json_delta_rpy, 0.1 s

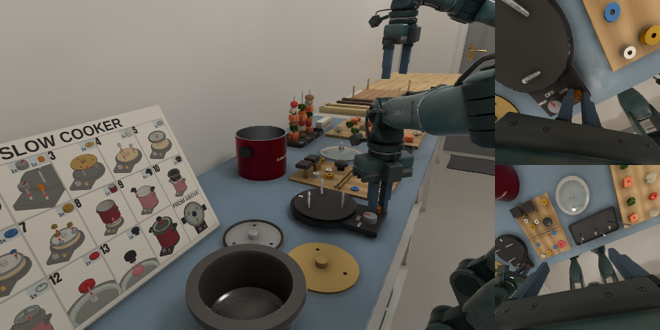R 415 27 287, 0 0 -100, 0 -100 0, 110. L 303 327 36, -1 1 -100, -57 -82 0, 15. Base. Camera 74 949 399, 66 -64 -38, -71 -70 -4

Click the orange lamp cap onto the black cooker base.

{"left": {"position": {"x": 0.0, "y": 0.4, "z": -1.1}, "grip": 0.00}}
